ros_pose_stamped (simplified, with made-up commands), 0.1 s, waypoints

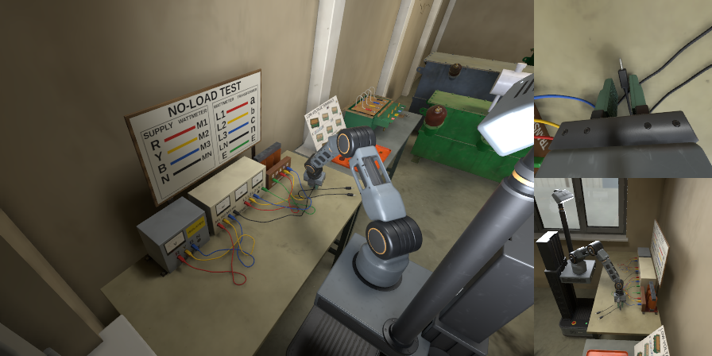R 480 -353 25, 6 -37 -93, -99 -14 -1, 22. Base. Camera 67 616 872, 47 -63 -62, -79 -61 2
pose: {position: {x: 0.4803, y: -0.3527, z: 0.0248}, orientation: {x: 0.742, y: -0.643, z: 0.146, w: 0.121}}
gripper: {position: 0.0218}
base: {forward: 0.0000, left: 0.0000, turn_left: 0.000}

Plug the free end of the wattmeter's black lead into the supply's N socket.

pose: {position: {x: 0.4804, y: -0.3527, z: 0.0182}, orientation: {x: 0.744, y: -0.641, z: 0.147, w: 0.120}}
base: {forward: 0.0001, left: 0.0000, turn_left: -0.001}
